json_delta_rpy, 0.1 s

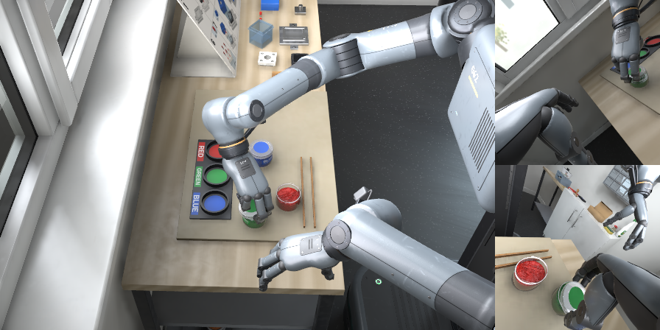R 543 1 825, 0 2 -100, -47 88 2, 52, tips 12 7 123, 26 75 125, 6 76 123, -14 43 56. L 470 219 911, 1 0 -100, -100 9 -1, 96, tips 17 13 122, 29 -106 123, 6 -107 125, -18 -107 121. Camera 565 736 1818, -1 -65 -76, -100 1 0

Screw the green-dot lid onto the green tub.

{"right": {"position": {"x": 0.3, "y": 0.0, "z": -0.8}, "rotation": {"roll": -0.1, "pitch": 0.0, "yaw": -12.0}, "grip": 0.39}, "left": {"position": {"x": 0.0, "y": -0.1, "z": 0.0}}}
